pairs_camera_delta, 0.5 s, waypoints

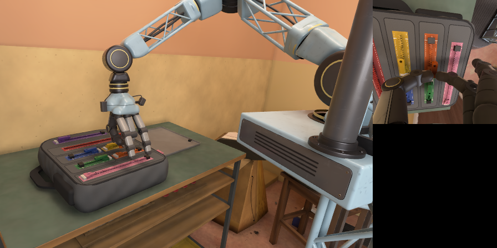R -212 70 829, 1 98 22, 73 14 -67, 4, tips 0 -15 159, 30 96 176, 0 11 161, -30 96 176. Base. Camera 1184, 9 -95 -30

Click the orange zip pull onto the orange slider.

position x=-9 y=+27 z=+13 grip=-4 thumb thumb_x=+0 thumb_y=+23 thumb_z=-17 index index_x=+0 index_y=+0 index_z=+0 middle middle_x=+0 middle_y=-33 middle_z=-26 ring ring_x=+0 ring_y=+0 ring_z=+0 | base forward=+0 left=+0 turn_left=+0.0
